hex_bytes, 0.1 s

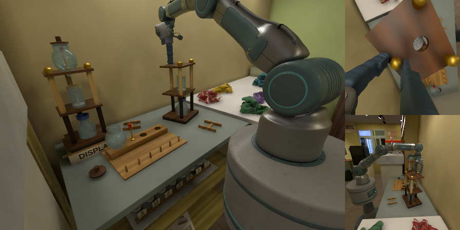R -18 98 1004, 1 100 0, 7 0 -100, 34. Base. Camera 453, -2 41 91, 100 6 0

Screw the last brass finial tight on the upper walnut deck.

82B7F68017FF7F9562A09800800800
